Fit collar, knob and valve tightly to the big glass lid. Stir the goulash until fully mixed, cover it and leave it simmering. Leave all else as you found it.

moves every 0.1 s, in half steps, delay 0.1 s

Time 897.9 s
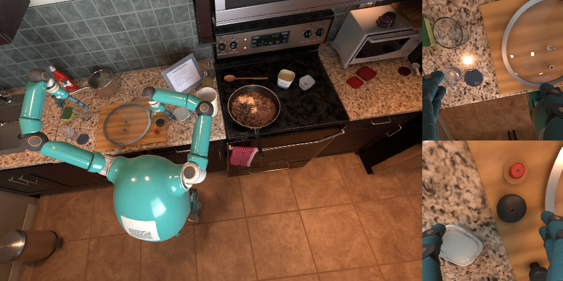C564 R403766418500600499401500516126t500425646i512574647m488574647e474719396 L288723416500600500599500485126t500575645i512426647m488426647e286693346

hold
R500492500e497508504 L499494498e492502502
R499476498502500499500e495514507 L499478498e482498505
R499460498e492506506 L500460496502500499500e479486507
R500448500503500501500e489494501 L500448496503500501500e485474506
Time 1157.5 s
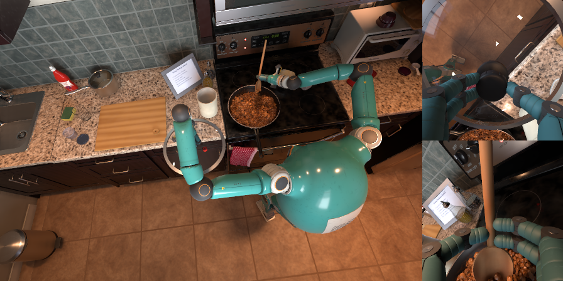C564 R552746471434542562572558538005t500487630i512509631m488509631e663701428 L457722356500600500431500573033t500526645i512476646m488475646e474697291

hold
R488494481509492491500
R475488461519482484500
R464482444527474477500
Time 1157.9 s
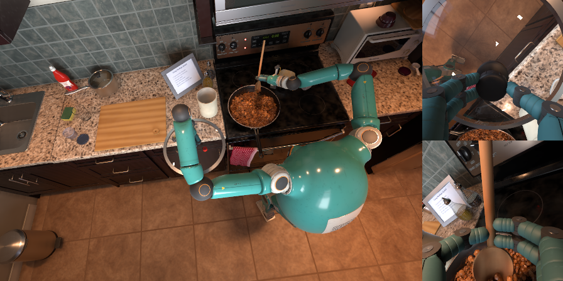C564 R549745467432542560573551546005t500487630i512509631m488509631e661699427 L457722356500600500431500573033t500526645i512476646m488475646e474697291

R459480433533470472500e460456484
R454478429536468470500e451450480
R455478431536468470500e454454476
R461482437533464472500e465454475
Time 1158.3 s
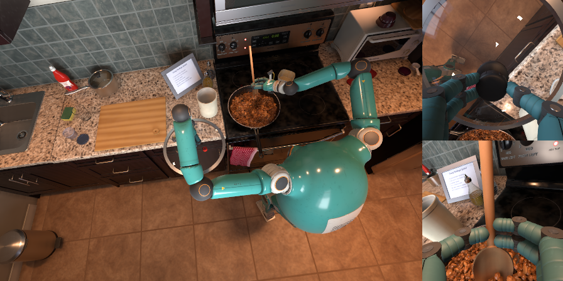C564 R541741453428542556568524570005t500487630i512509631m488509631e655692424 L457722356500600499431500573033t500526645i512476646m488475646e474697291

R466480443526462476500e478456475
R477486456515460481500e493460477
R486490469504458487500i500484490m500484488e502464479
R493490479500458491500e510466479
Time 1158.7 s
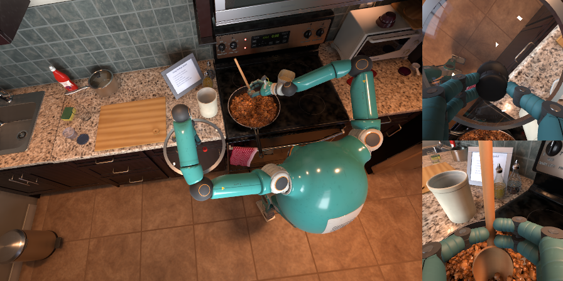C564 R533737441420547538543500591005t500487630i512509631m488509631e650681418 L457722356500600500431500573033t500526645i512476646m488475646e474697291

R495498482497460495500e502472481
R494492485496460500500
R496492484496460502500
R498496483497460504500
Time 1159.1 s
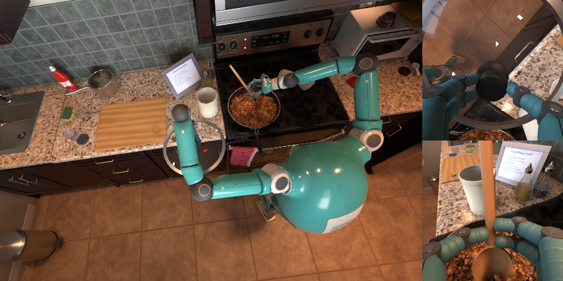C564 R532736437413549511513501599005t500487630i512509631m488509631e649675414 L457722356500600500431500573033t500526645i512476646m488475646e474697291

R496494484497460508500
R497496486498462514500
R503496487498466519500
R513490491495472530500
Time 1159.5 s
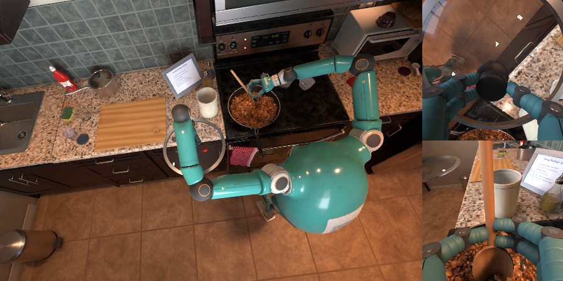C564 R531735433410542488488502599005t500487630i512509631m488509631e649678416 L457722356500600500431500573033t500526645i512476646m488475646e474697291

R522486495494478541500
R533484503491486548500
R542480508488494551500
R545478508487498554500
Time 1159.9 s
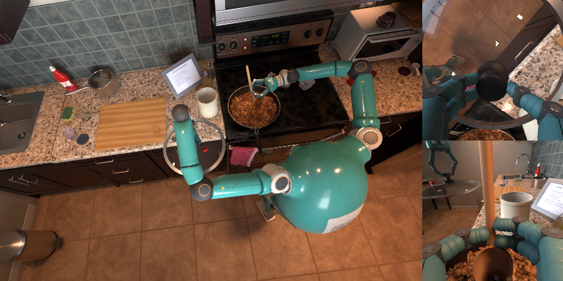C564 R538731433404507474474501597005t500487630i512509631m488509631e663702428 L457722356500600500431500573033t500526645i512476646m488475646e474697291

R545478508487500554500
R543478505486500552500
R541476501485498553500
R540474495485498555500
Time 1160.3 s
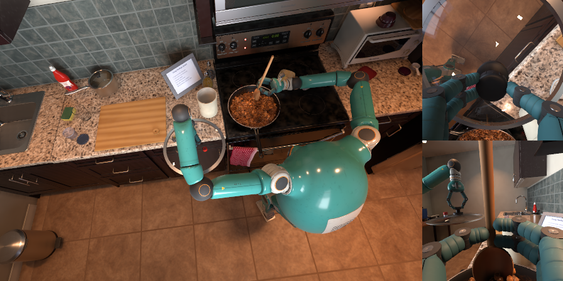C564 R547726435407472475474500597005t500487630i512509631m488509631e671719430 L457722356500600500431500573033t500526645i512476646m488475646e474697291

R537474494486500552500i500485491m500483488
R535478493487500545500
R529458494490500537500
R514348497496500522500e504456503
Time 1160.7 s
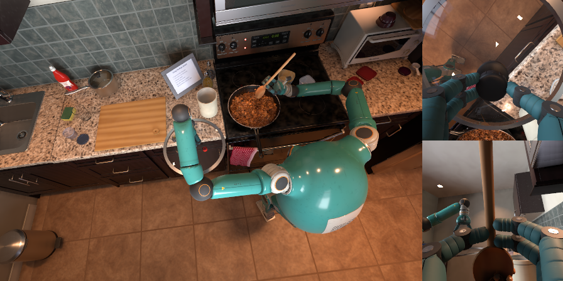C564 R556718434426436480474501597005t500487630i512509631m488509631e671738430 L457722356500600500431500573033t500526645i512476646m488475646e474697291

R503250496e508384503
R503310492e508406498
R503460496e504480498
R499640507497500499500e495570503
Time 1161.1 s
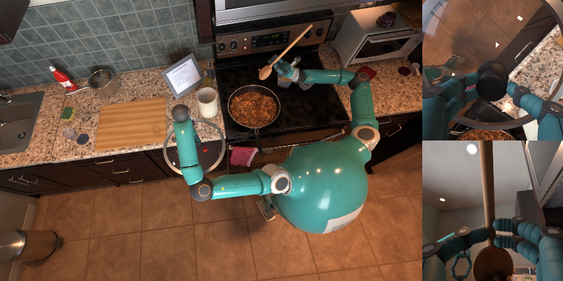C564 R557682433428433480474499596005t500487630i512509631m488509631e673721430 L457722355500600500431500573033t500526645i512476646m488475646e474697291

R501724506e485612501
R501554502e496528502
R500322496e509410500
R501314488e507404496
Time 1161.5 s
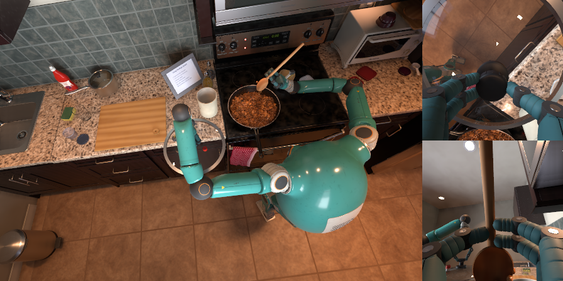C564 R557698435429432481474500596005t500487630i512509631m488509631e672733431 L457722356500600499431501573033t500526645i512476646m488475646e474698291

R502458495e504478498
R498642510e496570502
R500728509e487614500
R503548501e498524501
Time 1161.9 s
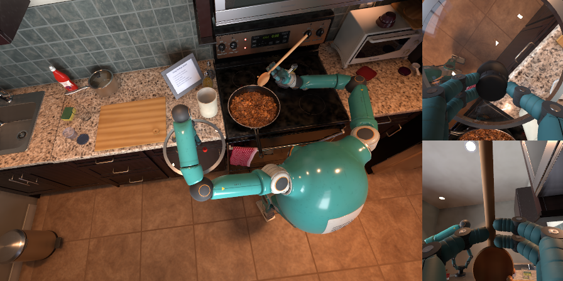C564 R556708434428433481474500597005t500487630i512509631m488509631e671734430 L457722356500600499431500573033t500526645i512476646m488475646e474697291

R500322496e507412501
R501314488e508406498
R502458495e505478497
R500644509e496570502
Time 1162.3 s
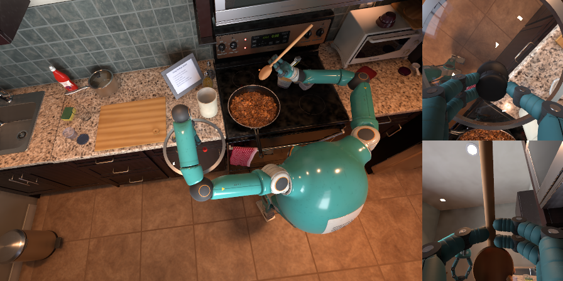C564 R557682433428433480473499596005t500487630i512509631m488509631e672721430 L457722355500600500431500573033t500526645i512476646m488475646e474697291

R502724508t500518487i500485492m500483487e487612500
R501552502e496528502
R500318496e507410501
R501312488e505404497
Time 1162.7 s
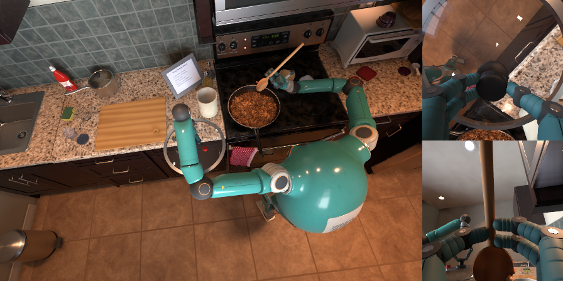C564 R557698435429432481474500596005t500487630i512509632m488509631e672733431 L457722356500600499431501573033t500526645i512476646m488475646e474698291

R502462495e504478498
R500642509e496570502
R501750511e484626499
R503688501e485596497
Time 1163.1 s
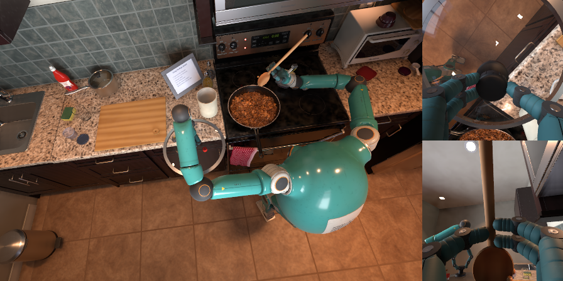C564 R556703434428433481474500596005t500487630i512509632m488509631e672727430 L457722356500600500431500573033t500526645i512476646m488475646e474697291

R501566493e492536497
R499504494e497502499
Re500498500
hold
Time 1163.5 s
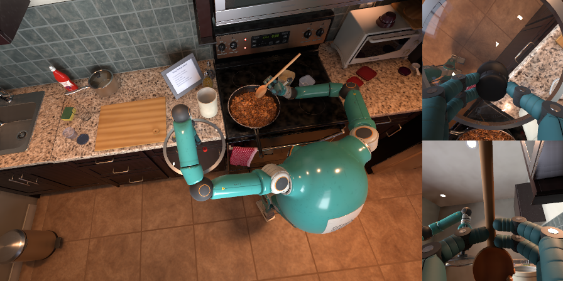C564 R556719433428433480474500596005t500487630i512509632m488509631e670740430 L457722355500600500431500573033t500526645i512476646m488475646e474697291

hold
hold
hold
hold
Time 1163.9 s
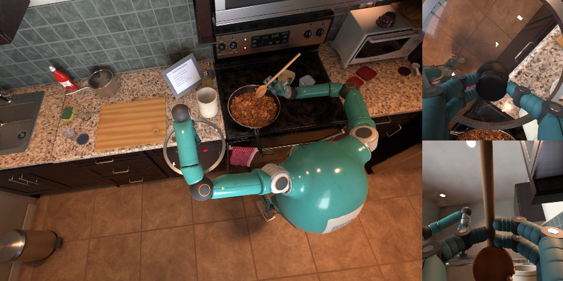C564 R556719433428433480474500596005t500487630i512509632m488509631e670740430 L457722356500600500431500573033t500526645i512476646m488475646e474697291

hold
R488500502504500482500
R474500502510500463500
R467498501514500452500i500486492m500482486
R462500501514500448500
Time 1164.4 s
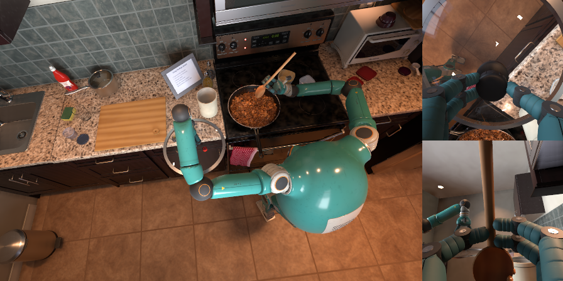C564 R552719434418448477473500596005t500487630i512509632m488509631e672729431 L457722356500600500431500573033t500526645i512476646m488475646e474697291

R462500504513502446500
R465502507510504445500
R471502508506510445500
R476502510503516449500
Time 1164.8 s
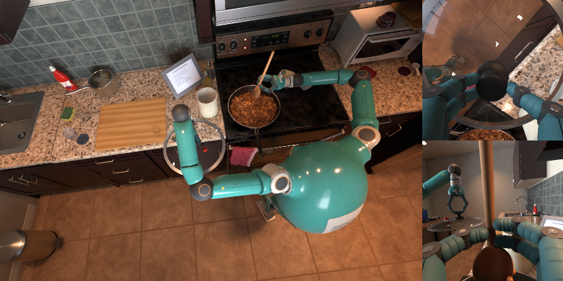C564 R544720434405482475474502597005t500487630i512509632m488509631e671714430 L457722356500600500431500573033t500526645i512476646m488475646e474697291

R481504507499522454500
R486506507493526456500
R488508508493532461500
R487508509493536465500
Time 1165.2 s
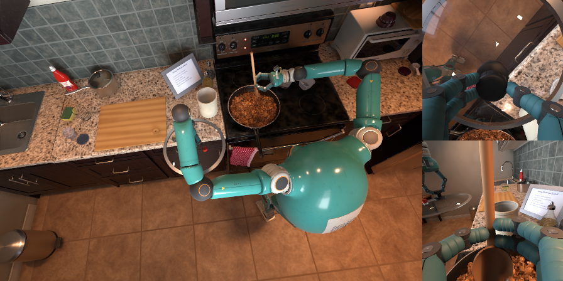C564 R539722437402517490491509599005t500487630i512509632m488509631e667692424 L457722356500600499431500573033t500526645i512476646m488475646e474697291

R488510511495538469500
R487510509499540471500
R487510509501542475500
R488510508500544478500
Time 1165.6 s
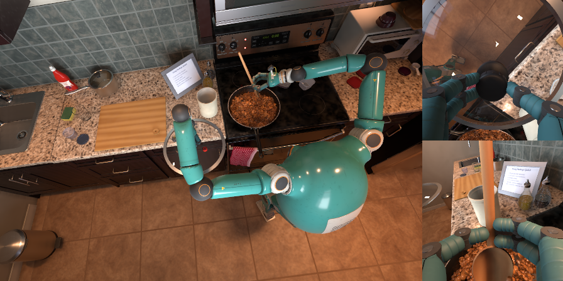C564 R536725440410540516522511597005t500487630i512509632m488509631e659677416 L457722356500600499431500573033t500526645i512476646m488475646e474697291

R488510508502546483500
R489510510504548487500
R503512514499550494500
R525512518491552500500e467492488
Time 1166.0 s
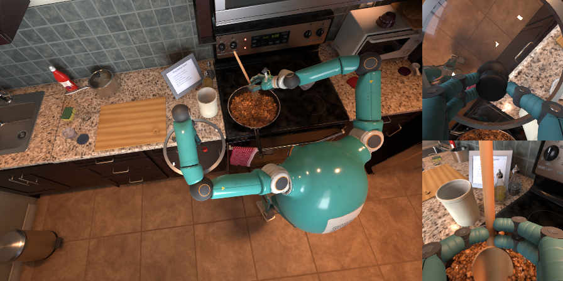C564 R534728443429551548559505581005t500487630i512509632m488509631e646672411 L457722356500600499431500573033t500526645i512476646m488475646e474697291

R565516525473548509500e518496500
R597514531457542518500e572504513 Li500525490
R618516536448542522500e601514518
R621514534447542523500e608516509
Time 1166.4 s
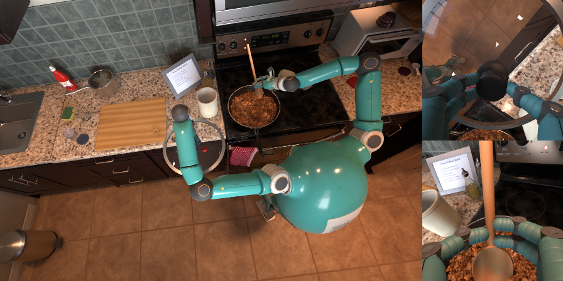C564 R550731449443559557581528552005t500487630i512509632m488509631e658673413 L457722356500600500431500573033t500526645i512476646m488475646e474697291

R620514533448544522500e605520502
R620514533449546519500e601522495
R620516533451548518500e594524490
R621514534453552518500e587526486 L505494502
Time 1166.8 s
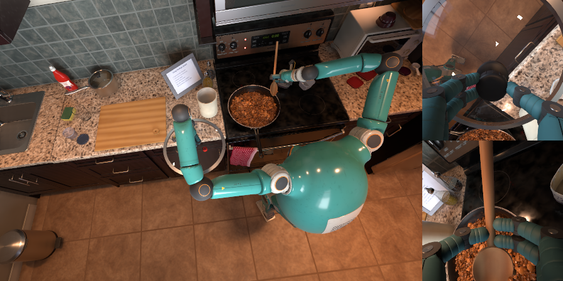C564 R573734456450570551585552513005t500487630i512509632m488509631e675676413 L457722356500600500431500573033t500526645i512476646m488475646e474698291

R621516534454554515500e578528485 L523494510500494500500
R619514535455554514500e570528482 L546494519500488500500
R619516535456556511500e561526480 L570494531498484501500
R619516535458556510500e553524480 L588492540500478500500
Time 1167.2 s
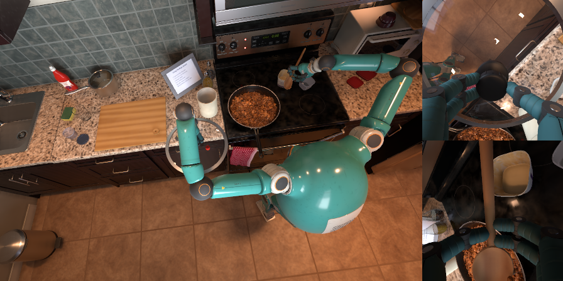C564 R600738464459581542572557461005t500487630i512509632m488509631e693683409 L462722358500600500428500570033t500526645i512476646m488476646e475696291

R619514535460558509500 L597492544500476500500e502482530
R619512535463560506500i500486493m500482485 L599490544500476500500e504476538
R619516535464562505500 L596494543499476498500e509470543
R619516538466564504500 L596492543501476497500e512466545
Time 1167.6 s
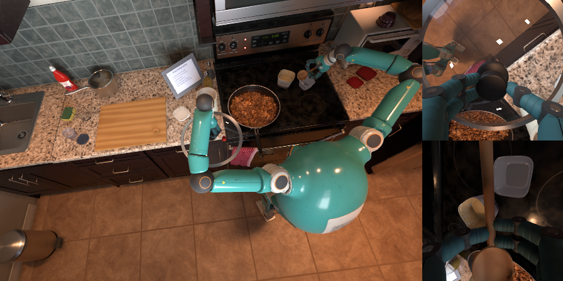C564 R630742472470591530536540415005t500487630i512509632m488509631e705689404 L485721368500600500416500555033t500526645i512476646m488475646e476690301

R620516537467564501500 L597494544500476500500e517462550
R620512537470564498500 L595492545500476500500e521458554
R620516537471566497500 L592498547500478500500e526460559
R618514536475566495500 L587502552500480500500e528464562
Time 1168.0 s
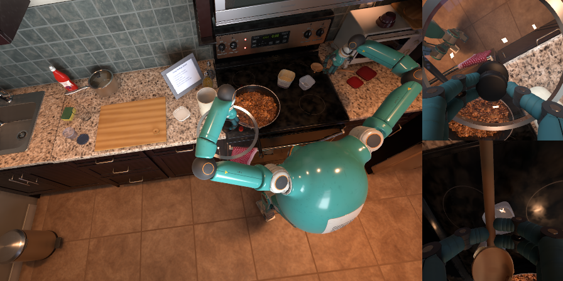C564 R654745479479596520495520402005t500487630i512508632m488508631e707690404 L504721377499600500409500541033t500526645i512476646m488476646e479684309

R620516537476566492500e485518523 L579510556500484500500e529470566
R619514538478568491500 L570516558501490497500e531474565
R615518535479566490500 L559526562e531482565
R608510534483562489500 L551526564502498499500
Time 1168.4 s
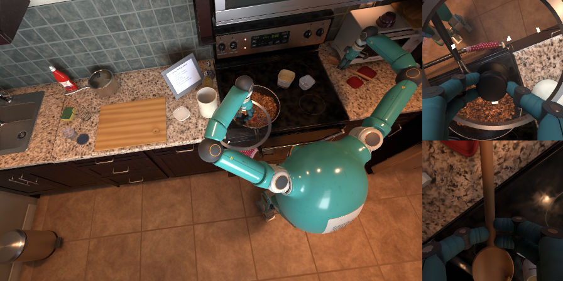C564 R680749487491599509447502415005t500487630i512508632m488508631e704693409 L521725389500600499405500530033t500526645i512476646m488476646e485677324

R589510528487550489500 L539526554
R563506522493536490500 L530518541
R535502511496520493500 L516506523
L505498506
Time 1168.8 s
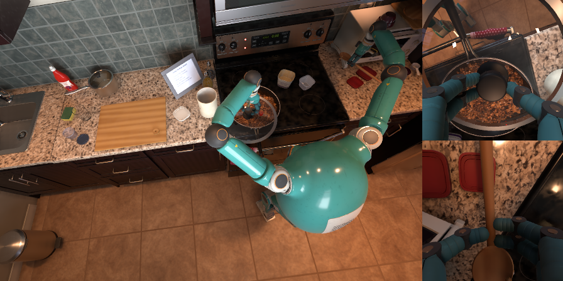C564 R699751493499600500419499441005t500487630i512508632m488508631e694699418 L531731401500600500404500529033t500526645i512476646m488476646e491676337

hold
hold
hold
hold
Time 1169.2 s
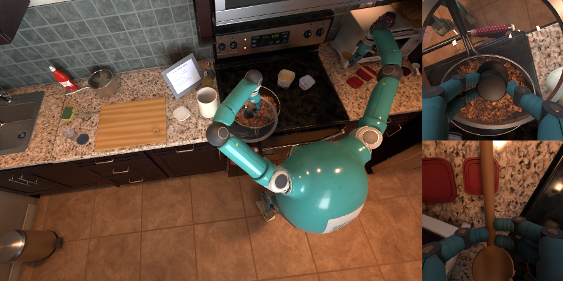C564 R701751493500600500418500443005t500487630i512508632m488508631e692700419 L531732402500600500404500529033t500526645i512476646m488476646e492676338

hold
hold
hold
L507502519
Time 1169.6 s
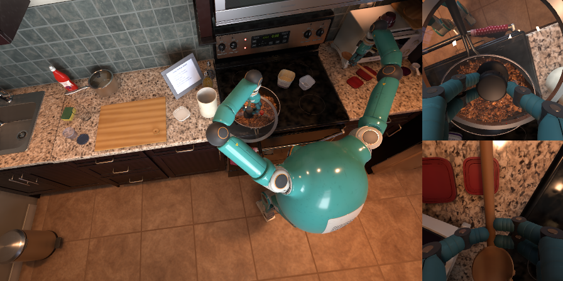C564 R701751493501600500418500443005t500487630i512508632m488508631e692700419 L531732402500600500404500529033t500526645i512476646m488476646e492676338

L516510539
L522514552
L523514558
L523516558
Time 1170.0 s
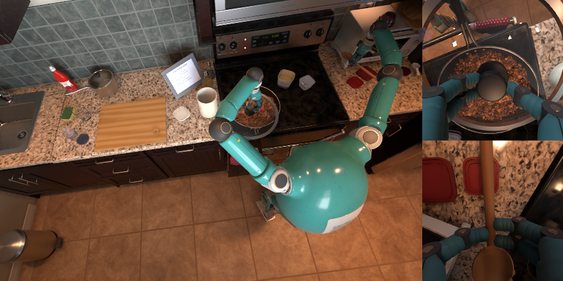C564 R701751493501600500418500443005t500487630i512508632m488508631e692700419 L534734409500600500404500529033t500526645i512476646m488476646e495677344

L523516558
L523516558
L522516556
L523518553
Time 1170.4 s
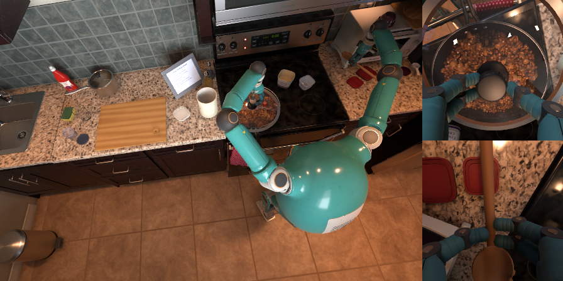C564 R701751493501600500418500443005t500487630i512508632m488508631e692700419 L540740424500600500404500529033t500526645i512476646m488476646e505681359

L521516550
L515514537
L509514522e518508518
L503518510e510504511
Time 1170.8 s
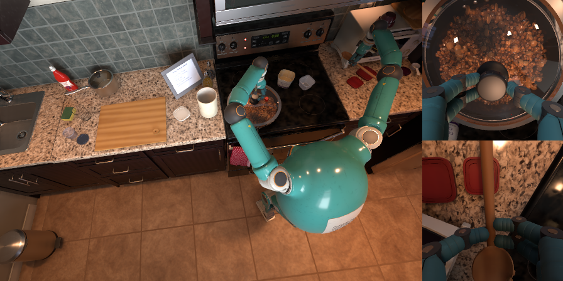C564 R701751493501600500418500443005t500487630i512508632m488508631e692700419 L544744433500600500404500530033t500526645i512476646m488476646e510684365

L502516504
L500508500
hold
hold
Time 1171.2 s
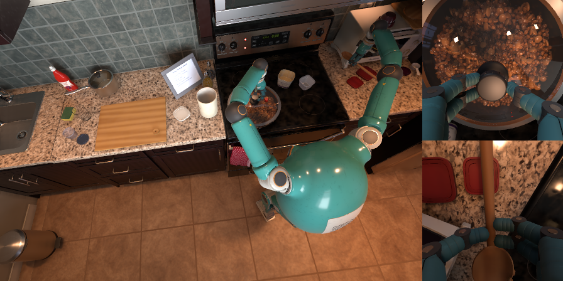C564 R701751493501600500418500443005t500487630i512508632m488508631e692700419 L544748434500600500404500530033t500526645i512476646m488476646e511685367

hold
hold
hold
hold
